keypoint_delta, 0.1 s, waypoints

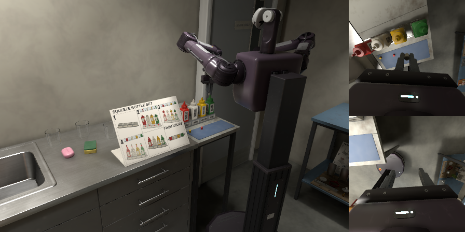R 551 544 1687, 0 100 0, 79 0 61, 64. L 242 529 1644, 0 100 0, 97 0 24, 13. Base. Camera 751, 1 39 92, 100 -1 0

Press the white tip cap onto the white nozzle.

R498500499500499502501499501 L414492482496500498507500501 B500500500
